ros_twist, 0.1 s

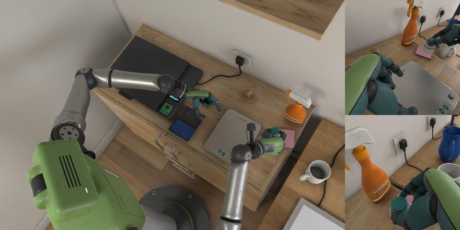R 692 -85 112, 53 47 -71, 67 -74 1, 15, tips 16 26 124, 15 68 125, 7 45 63, -10 43 56, -22 42 51. L 537 129 139, -10 -70 -70, -99 14 0, 42, tips 15 -7 124, 15 -86 125, 6 -44 74, -10 -40 66, -21 -39 59. Camera 332 -338 1350, 6 42 -91, 81 -55 -20

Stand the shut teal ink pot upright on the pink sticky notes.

right_twist: {linear: {x: 0.101, y: -0.075, z: -0.102}, angular: {x: 0.00, y: 0.00, z: 0.17}}
right_gripper: {position: 0.000}
right_thumb: {thumb_x: 0.000, thumb_y: 0.000, thumb_z: 0.000}
right_index: {index_x: 0.000, index_y: 0.000, index_z: 0.000}
right_middle: {middle_x: 0.000, middle_y: 0.000, middle_z: 0.000}
right_ring: {ring_x: 0.000, ring_y: 0.000, ring_z: 0.000}
right_little: {little_x: 0.000, little_y: 0.000, little_z: 0.000}
left_twist: {linear: {x: -0.012, y: 0.034, z: 0.045}, angular: {x: 0.08, y: -0.07, z: 0.05}}
left_gripper: {position: 0.042}
left_thumb: {thumb_x: 0.000, thumb_y: 0.000, thumb_z: 0.000}
left_index: {index_x: 0.000, index_y: 0.000, index_z: 0.000}
left_middle: {middle_x: 0.000, middle_y: 0.000, middle_z: 0.000}
left_ring: {ring_x: 0.000, ring_y: 0.000, ring_z: 0.000}
left_little: {little_x: 0.000, little_y: 0.000, little_z: 0.000}
